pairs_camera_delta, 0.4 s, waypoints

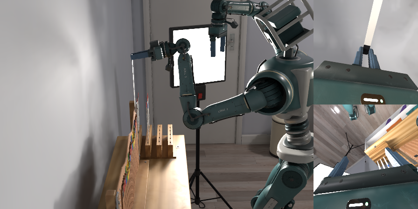R 288 -249 1862, 3 94 35, -49 31 -81, 110. L -95 -201 1654, -98 18 10, -3 35 -94, 17. Base. Camera 849, -3 -94 -35

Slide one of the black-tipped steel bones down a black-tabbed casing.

R: position x=+0 y=+0 z=+0 | L: position x=+0 y=+10 z=+6 rotation rx=+0.0 ry=-0.2 rz=+0.4 grip=-1 | base forward=+0 left=+0 turn_left=+0.0
